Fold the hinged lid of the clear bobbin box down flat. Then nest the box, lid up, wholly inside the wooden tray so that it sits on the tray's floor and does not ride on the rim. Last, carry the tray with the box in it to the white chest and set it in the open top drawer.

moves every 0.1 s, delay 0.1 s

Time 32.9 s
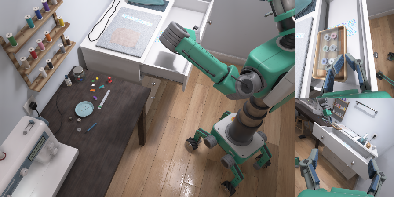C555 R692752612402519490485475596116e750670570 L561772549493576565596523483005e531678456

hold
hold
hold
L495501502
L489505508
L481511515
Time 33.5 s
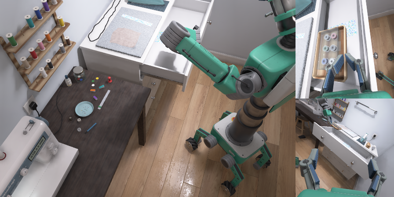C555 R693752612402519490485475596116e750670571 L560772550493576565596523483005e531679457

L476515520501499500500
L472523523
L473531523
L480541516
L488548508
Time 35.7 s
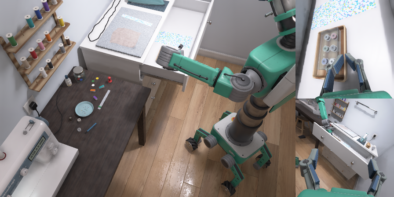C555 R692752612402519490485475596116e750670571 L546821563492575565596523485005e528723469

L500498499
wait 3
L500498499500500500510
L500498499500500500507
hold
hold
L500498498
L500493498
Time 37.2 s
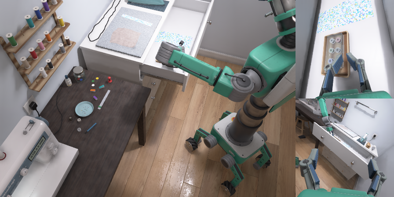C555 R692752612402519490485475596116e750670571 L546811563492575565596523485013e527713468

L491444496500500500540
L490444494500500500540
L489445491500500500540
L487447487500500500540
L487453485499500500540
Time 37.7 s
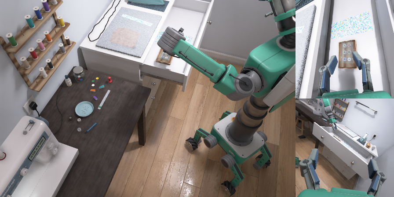C555 R692752612402519490485475596116e750670571 L541783561492575566596523485052e529688461

L488461485499500500535
L491472489
L494482492
L497491495
hold
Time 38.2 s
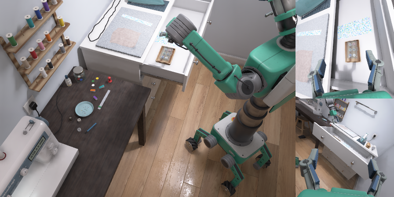C555 R693752612402519490485475596116e750670571 L536765555492575565596523485099e537668455

hold
hold
hold
hold
hold
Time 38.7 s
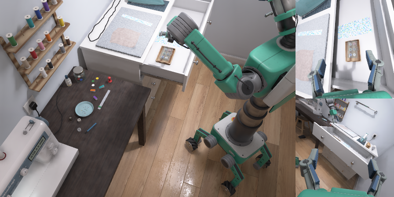C555 R692752612402519490485475596116e750670571 L536765555492576565596523485099e538667455

hold
hold
hold
hold
hold
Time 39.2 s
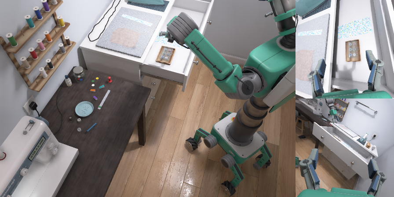C555 R692752612402519490485475596116e750670571 L536765555492576565596523485099e538667455

done
